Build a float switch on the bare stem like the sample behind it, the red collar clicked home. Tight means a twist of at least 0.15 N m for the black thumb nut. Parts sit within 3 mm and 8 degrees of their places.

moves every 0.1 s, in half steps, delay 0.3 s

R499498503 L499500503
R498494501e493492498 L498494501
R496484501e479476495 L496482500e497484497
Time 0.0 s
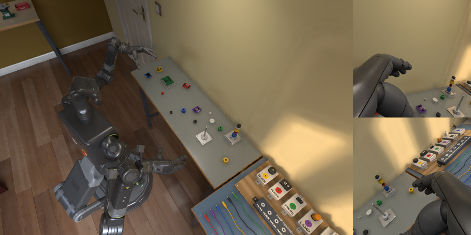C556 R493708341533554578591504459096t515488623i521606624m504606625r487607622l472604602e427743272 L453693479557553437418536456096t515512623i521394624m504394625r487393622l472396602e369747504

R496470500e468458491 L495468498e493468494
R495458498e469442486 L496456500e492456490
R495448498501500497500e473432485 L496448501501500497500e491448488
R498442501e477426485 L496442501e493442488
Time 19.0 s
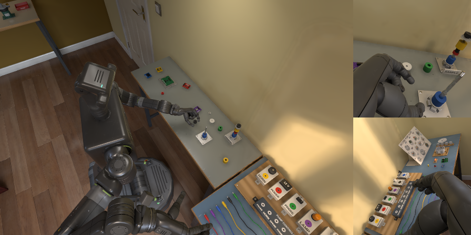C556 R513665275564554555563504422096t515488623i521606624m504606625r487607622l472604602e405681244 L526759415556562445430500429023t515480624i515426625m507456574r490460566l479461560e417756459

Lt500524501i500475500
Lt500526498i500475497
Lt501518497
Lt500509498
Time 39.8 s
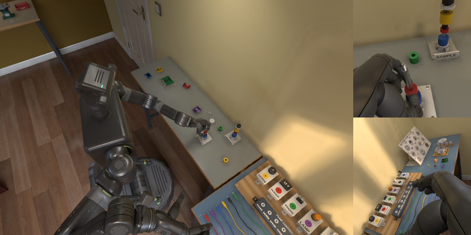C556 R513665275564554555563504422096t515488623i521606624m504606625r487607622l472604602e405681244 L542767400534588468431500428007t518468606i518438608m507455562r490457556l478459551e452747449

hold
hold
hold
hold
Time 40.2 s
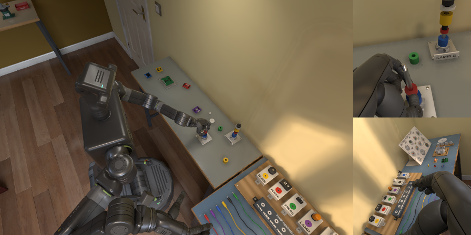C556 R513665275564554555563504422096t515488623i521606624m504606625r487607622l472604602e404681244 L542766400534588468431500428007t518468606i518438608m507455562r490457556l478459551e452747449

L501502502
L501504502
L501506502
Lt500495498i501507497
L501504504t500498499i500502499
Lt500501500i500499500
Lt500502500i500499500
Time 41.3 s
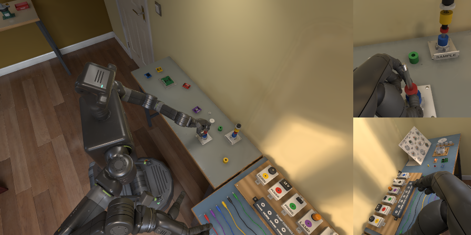C556 R512665275564554555563504422096t515488623i521606624m504606625r487607622l472604602e404681244 L542767400534588467431500428009t518470606i518437608m507455562r490457556l478459551e452747449

Lt500502500m500501506r500502506l500501503
Lm500500506r500501504l501501506
Lt500499500m500500506l501501504
Li500501500m499500505r500502503l501501504
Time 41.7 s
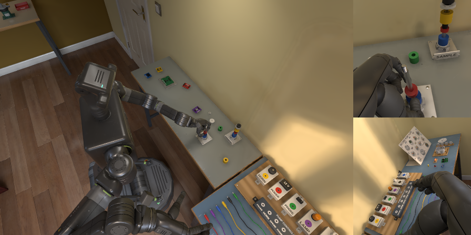C556 R513665275564554555563504422096t515488623i521606624m504606625r487607622l472604602e404681244 L542767400534588468431500428017t517476606i517431607m507456566r490458558l478460554e452747449

Lr500502503l500500502
Lr500501503
hold
Lr500499501
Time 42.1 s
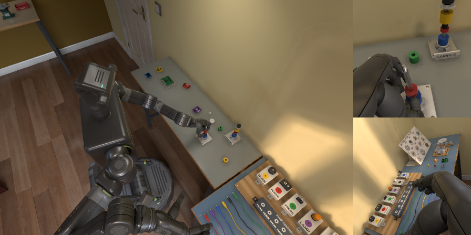C556 R513665275564554555563504422096t515488623i521606624m504606625r487607622l472604602e404681244 L542767400534588467431500428016t517475606i517431607m506456573r490460563l479461559e452747449

L494492511r500499501
L476480527
L459466544e475494544
L447456555e468490556
L446452558e468488556
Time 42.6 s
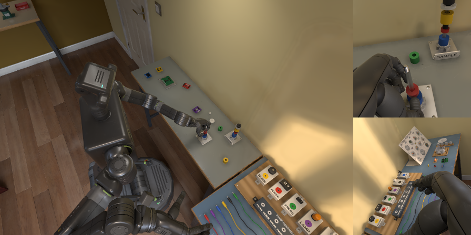C556 R513665275564554555563504422096t515488623i521606624m504606625r487607622l472604602e404681244 L541766401534588467431500428016t517475606i517432607m506456574r490460565l478461560e451747449

L452456551
L466470535
L486484519
hold
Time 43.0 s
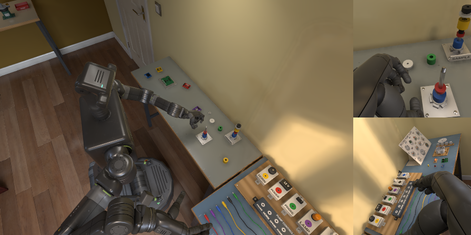C556 R512665275564554555563504422096t515488623i521606624m504606625r487607622l472604602e404681244 L530758411534588468431500428016t517475606i517432607m506456574r490460566l478461560e445746459

hold
L501500502
hold
Lt500502504i499496506
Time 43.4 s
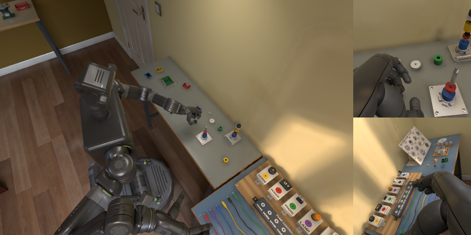C556 R513665275564554555563504422096t515488623i521606624m504606625r487607622l472604602e405681244 L527755414534588468431500428016t517475606i517432607m506456574r490460566l478461560e442745463

Lt501512514i498485515
Lt500525517i498472516
Lt500531511i499470508
Lt499523503
Lt498512499i501493499
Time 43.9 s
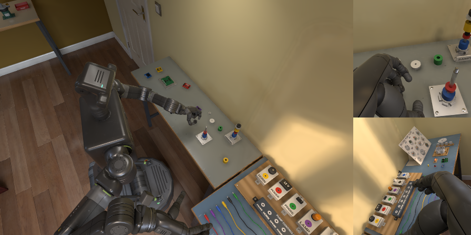C556 R513665275564554555563504422096t515488623i521606624m504606625r487607622l472604602e405681244 L527755414534588467431500428023t518479613i516425616m506456574r490460566l478461560e442745463

Lt498505499
hold
L498500505t499494501i500502501
L479504523497500497500t500488501i500507501
L457508545493500494500t500486501i500511501
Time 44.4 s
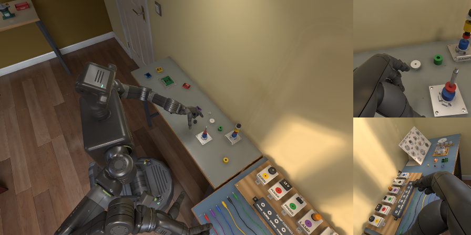C556 R513665275564554555563504422096t515488623i521606624m504606625r487607622l472604602e405681244 L527755414534588467431500428071t516511623i515395624m506456574r490460566l478461560e442745463

L436512566490502491500i500513500e397492566
L425512577489502489500i500513500e375478575
L418514582489502489500t500496498i500513500e359462577
L419516579489500487500t500491499i500513500e354446571
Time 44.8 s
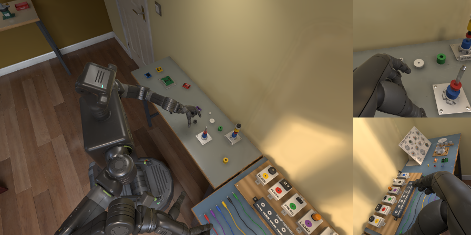C556 R513665275564554555563504422096t515488623i521606624m504606625r487607622l472604602e405681244 L523756417536587466431500428057t515501626i515403625m506456574r490460566l478461560e436746467

L421516578487500488500t500488500i500512500
L421518578487502488500t500488500i500512500
L419520579487502490500t500490500i500506500
L422522576489502489500t500491500i500504500
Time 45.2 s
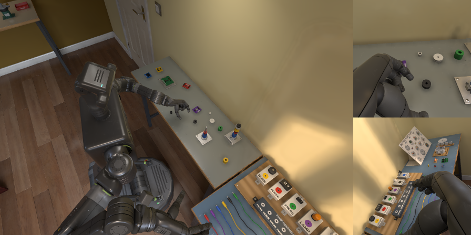C556 R512664275564554555563504422096t515488623i521606624m504606625r487607622l472604602e405681244 L508758432542581459430500428039t515492624i515420625m506456574r490460566l478461560e409739481

L433522565489502489500t500498500i499500500e426374529
L446526554492502490500t500499500i500506499l501500499e457392521
L456530541493502494500t500499500i500502500l501500500e473422513
L468536528494500496500t500496500i500502500
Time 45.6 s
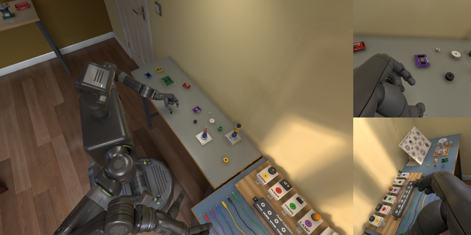C556 R512664275564553555563504422096t515488623i521606624m504606625r487607622l472604602e405681244 L491762447548574453430500429021t515479624i516430625m506456574r490460566l478461560e383717491

L482540516495500498500t500496500
L494528507i500503499
Lt500493498i500508498m500500498r500500498l500500498
Lt500499500i499500500m500500501r500500501l500501500
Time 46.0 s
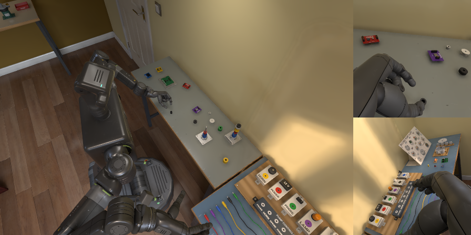C556 R513664275564554555563504422096t515488623i521606624m504606625r487607622l472604602e405681244 L482767455551569449429500430017t515477624i516433625m506456574r490460566l479461559e377701493

Lt500496499i500502500m501500500r500500499l500500499
Lt500503501i500496501m500500502r500500501l500500501
Lt500502501i500498501m500500501
hold
